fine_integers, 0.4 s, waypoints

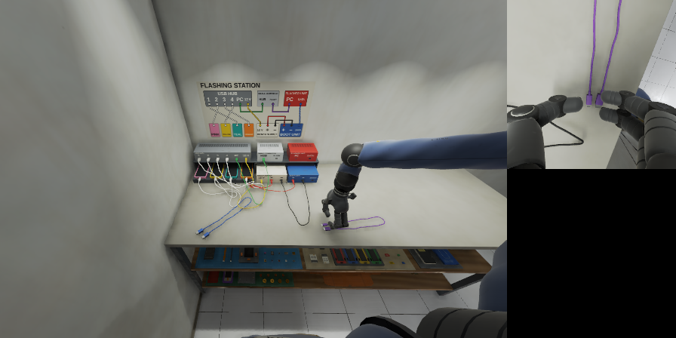R 542 -453 44, -8 0 -100, -100 -1 8, 26, tips 0 -25 159, 15 23 160, -15 24 160. Base. Camera 139 -21 759, 76 -11 -65, -15 -99 0
54223,-45289,4405,21971,-21662,-889,2587,0,-2489,15880,1517,2329,16003,-1517,2368,16032,0,0,0

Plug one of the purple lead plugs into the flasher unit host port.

54141,-43849,1724,21748,-21621,-1083,1933,0,-2111,15880,1517,1961,16000,-1517,2001,16030,4,5,3
